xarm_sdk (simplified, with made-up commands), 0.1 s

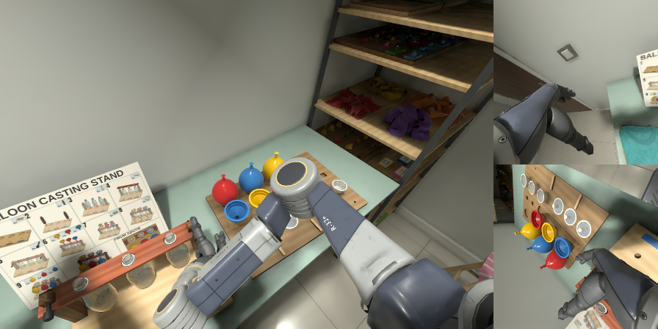R 420 57 1010, 98 16 -5, 3 -47 -88, 96, tips 15 -13 123, 24 106 124, 7 106 126, -10 41 66, -21 39 59. L 162 683 1245, 0 -1 -100, -60 -80 0, 96, tips 15 12 123, 21 -106 124, 4 -106 125, -13 -107 122, -28 -104 102. Base. Camera 114 -8 1547, 71 -10 -70, -13 -99 0
right.set_servo_cartesian([419.6, 56.6, 1009.9, -93.4, -27.9, -78.9])
right.set_gripper_position(850)
right.move_thumb(14.7, -12.7, 122.7)
right.move_index(23.9, 106.0, 124.1)
right.move_middle(6.5, 106.1, 125.6)
right.move_ring(-9.6, 40.5, 66.0)
right.move_little(-21.2, 38.7, 59.3)
left.set_servo_cartesian([162.0, 683.4, 1244.5, 179.7, -0.2, -36.9])
left.set_gripper_position(850)
left.move_thumb(15.1, 12.0, 123.1)
left.move_index(21.1, -105.7, 124.2)
left.move_middle(4.0, -106.2, 125.3)
left.move_ring(-12.5, -106.9, 121.5)
left.move_little(-28.1, -104.4, 102.2)
base.move(0.0, 0.0, 0.0)

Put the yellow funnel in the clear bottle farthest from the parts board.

right.set_servo_cartesian([432.4, 44.3, 1028.9, -94.8, -21.4, -84.8])
right.move_thumb(14.7, -12.6, 122.7)
right.move_index(23.8, 105.8, 123.5)
right.move_middle(6.5, 106.3, 125.5)
right.move_ring(-9.6, 40.6, 66.1)
right.move_little(-21.0, 38.6, 59.2)
left.set_servo_cartesian([161.5, 683.6, 1244.5, 179.7, -0.1, -36.9])
